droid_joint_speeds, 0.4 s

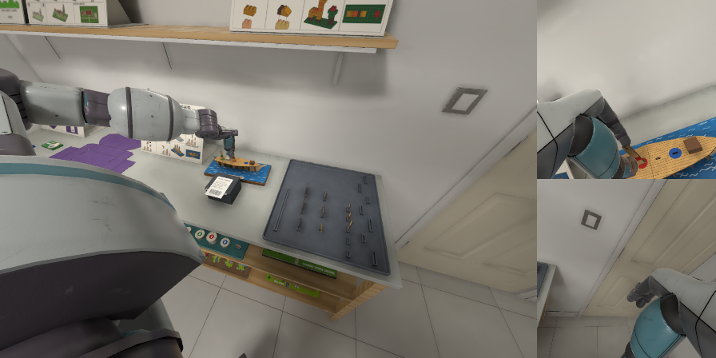R joints 109 56 -51 119 -108 102 -127, 648 -246 496, 0 0 -100, 100 0 0, 119, tips 21 -14 152, 30 130 154, 6 130 155. L joints 84 102 -84 113 41 -48 83, 529 713 130, 10 3 -99, -71 -70 -9, 7, tips 22 -38 153, 23 -78 155, 9 -53 91. Torso joints 474. Base. Head 48 44. Camera 175 61 639, 49 53 -69, 74 -68 0

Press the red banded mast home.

[0.00, 0.00, 0.00, 0.00, 0.00, 0.00, 0.00, 0.00, 0.000, 0.000, 0.000, 0.000, 0.000, 0.000, 0.000, 0.000, 0.000, 0.01, 0.08, 0.11, 0.05, 0.13, 0.01, -0.20, 0.93, 0.000, 0.000, 0.000, 0.000, 0.000, 0.000, 0.000, -0.003, 0.003, 0.000, 0.000, 0.000, 0.000, 0.00, 0.00]
